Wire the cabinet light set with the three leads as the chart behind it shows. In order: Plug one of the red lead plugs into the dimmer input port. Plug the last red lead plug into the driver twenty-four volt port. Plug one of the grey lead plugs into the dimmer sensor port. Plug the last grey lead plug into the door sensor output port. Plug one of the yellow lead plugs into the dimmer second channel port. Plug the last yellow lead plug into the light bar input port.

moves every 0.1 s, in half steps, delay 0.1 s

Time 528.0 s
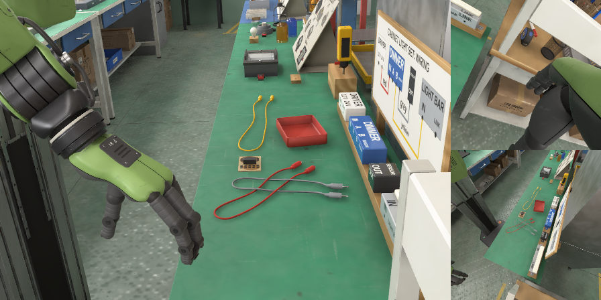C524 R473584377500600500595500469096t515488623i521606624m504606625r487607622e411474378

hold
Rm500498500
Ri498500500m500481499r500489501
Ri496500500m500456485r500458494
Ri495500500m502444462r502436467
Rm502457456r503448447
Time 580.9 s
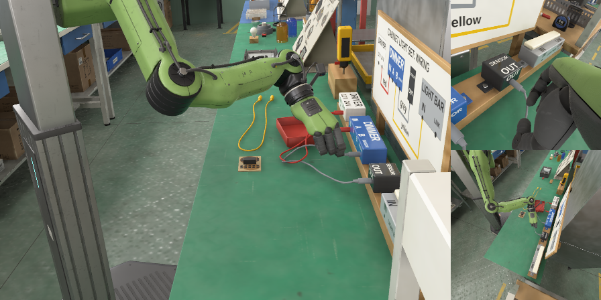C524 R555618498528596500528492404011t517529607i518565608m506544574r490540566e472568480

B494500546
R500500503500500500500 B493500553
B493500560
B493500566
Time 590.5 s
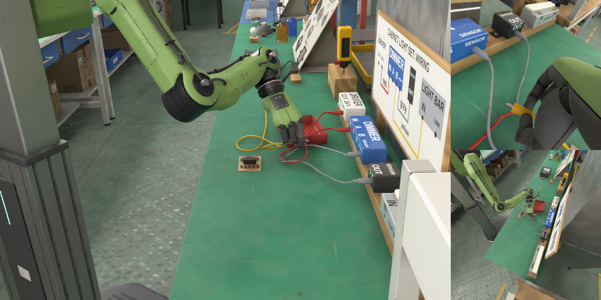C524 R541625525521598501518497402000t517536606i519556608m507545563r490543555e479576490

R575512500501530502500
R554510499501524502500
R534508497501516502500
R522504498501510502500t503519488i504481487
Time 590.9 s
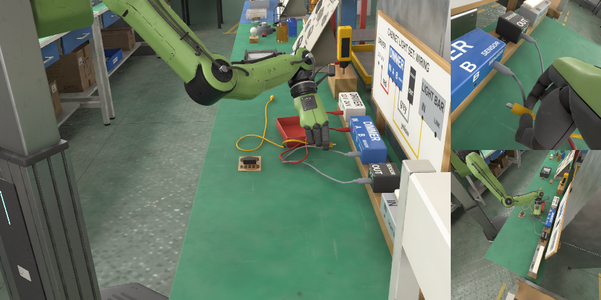C524 R556628525519598498498498400000t517536606i519556608m507545563r490543555e489574506

R510502499500506500500
hold
hold
hold
hold
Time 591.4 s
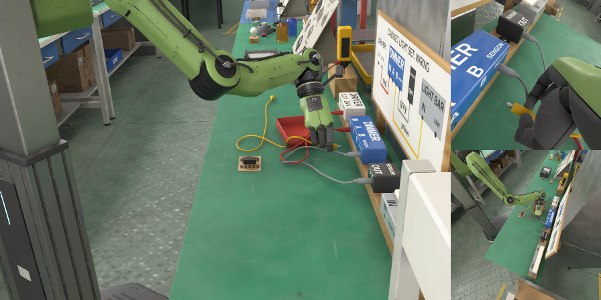C524 R558628525518598498494499400000t518536606i519556608m507545563r490543555e491572509

hold
R502500499
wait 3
R514498498502502499500
R527498498
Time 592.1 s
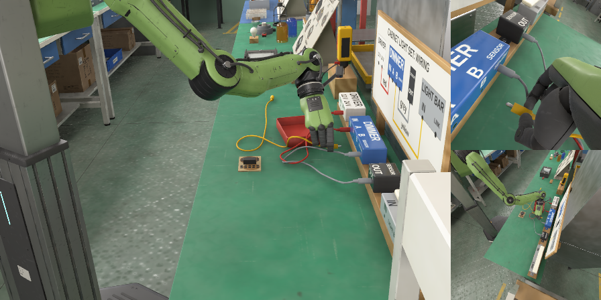C524 R558629525518598497494499400000t518536606i519556608m507545563r490543555e491572509

R533498499503502500500
R527498498503502500500
R520498499
R513500500502500499500
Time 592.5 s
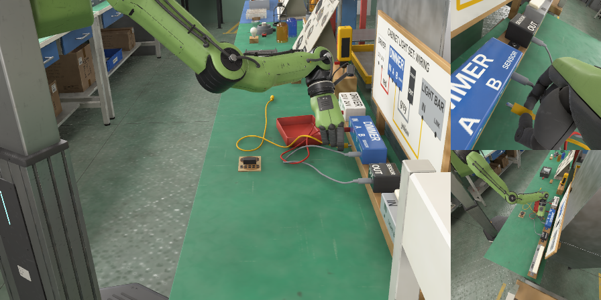C524 R564628525518598499492501400000t518536606i519556608m507545563r490543555e495569512

R510500499502500499500
R507498499
R507498499
R507500499502500499500
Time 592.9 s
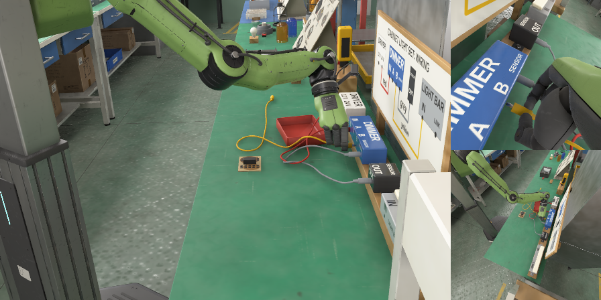C524 R566628524519598500492502400000t518536606i519556608m507545563r490543555e496568513

R507500499
R507500499
hold
hold
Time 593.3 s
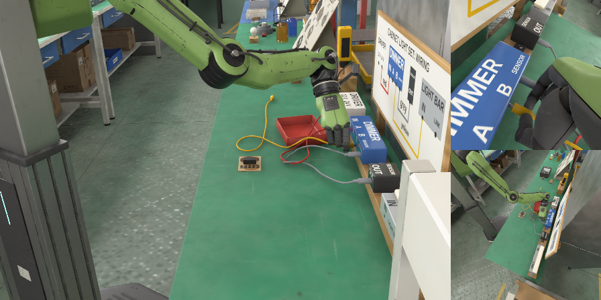C524 R567628524519598501492502400000t517536606i519556608m507545563r490543555e497568514

R513498503503500500500
R521498503
R527498504504500499500
R528498503504500499500
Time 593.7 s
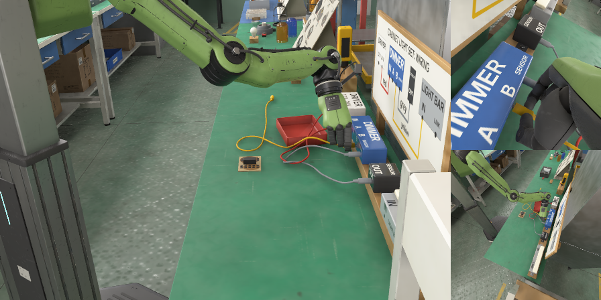C524 R569628525518598502491504400000t517536606i518556608m507545563r490543555e498567515

R523500502
hold
hold
R504498502499498498500
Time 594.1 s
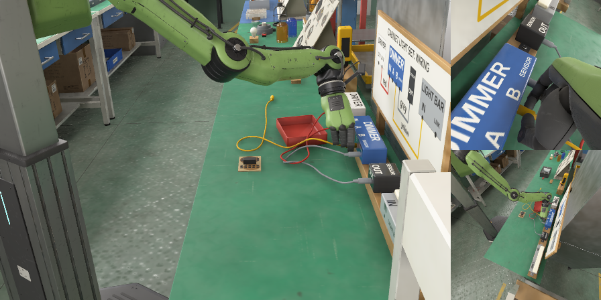C524 R570628524518598503491505401000t515536605i518557609m507545563r490543555e499565517

R492498499496498498500
R492500499
hold
R506498501501500502500
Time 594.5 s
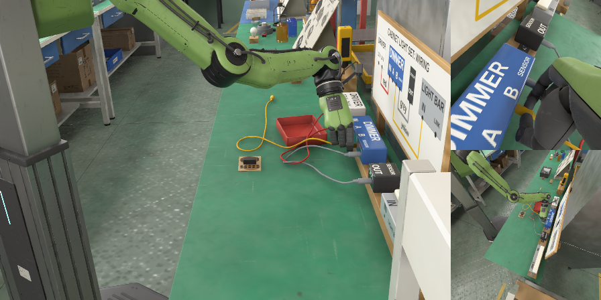C524 R569628524520598502492503400000t517536606i519556609m507545563r490543555e498567515

R516498500t501515491i503484490
R510500499t501505497i501494497
R500498500t501499500i500501500
R494494499498500501500t502498500i500502500
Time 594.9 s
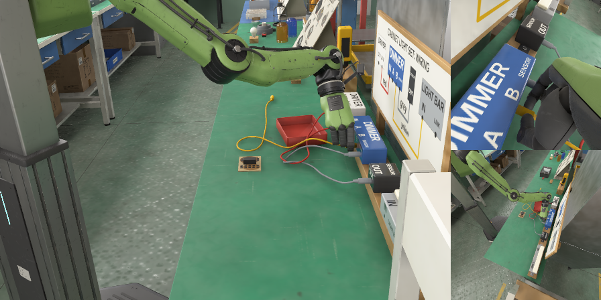C524 R570628524519598502492504400000t516536606i519556609m507545563r490543555e499566516

R493488501497502503500t501497500i500503499
R489478499495504504500t501495500i500504499
R484472500495500504500t500494500i499507499m500499505r500498504
R478470502493484501500t500497501m500499506r500497506
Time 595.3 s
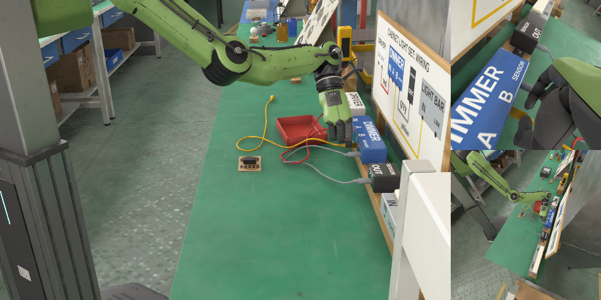C524 R568625524517599499490501401007t517531606i518561608m507545563r490543555e498566515

R469474503493466495500m500500506r500497507
R457480505494452492500m500500506r500499506
R451486507495444491500m500500505r500500505
R452492511498444491500
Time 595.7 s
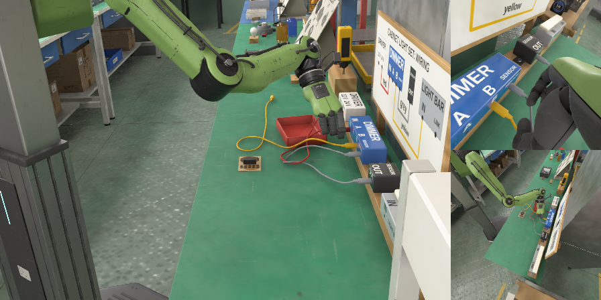C524 R561619525521598500518496402011t517529607i518565608m507544571r490540563e492570503

R453496513499448493500m499500502
R461496512499458496500
R465498511500466497500
R472498510500476500500
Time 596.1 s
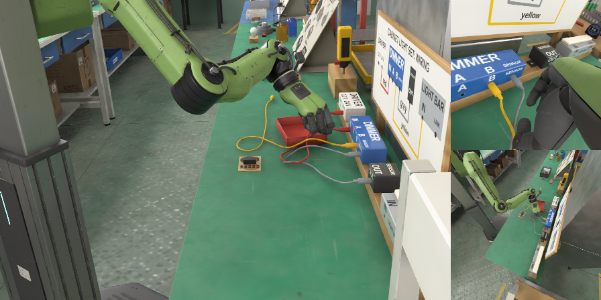C524 R551618527525597507551493414010t517529607i518565608m506544574r490540566e484571486

R479500509500484500500
R490500506500490500500
hold
hold
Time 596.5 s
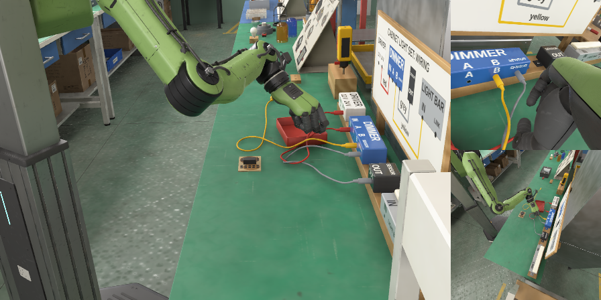C524 R548618528524597510560493421010t517529607i518565608m506544574r490540566e482570481

R500500503
B504500507
B510500520
B516501536
R502502506500500500500 B522501550
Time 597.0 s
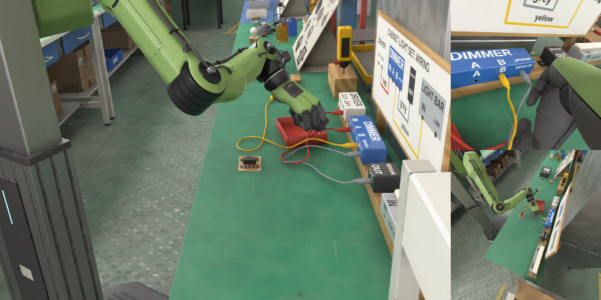C524 R548618533524597511562493422010t517529607i518565608m506544574r490540566e484570484

R501502507 B527501560
B531502567
R500498503 B533502573
B534502573
